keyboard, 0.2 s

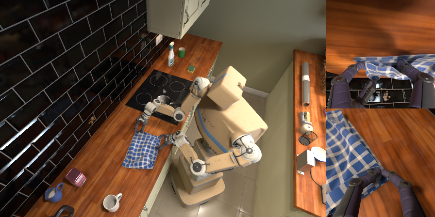R -176 1215 776, -48 79 -39, -64 0 77, 0, tips 0 -6 147, 0 8 148. L -5 1239 691, -66 72 20, -26 2 -96, 72, tips 0 45 146, 0 -43 147. Camera 2165, 2 77 64, 100 -3 0

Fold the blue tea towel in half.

R> d1 f2 w8 L> z3
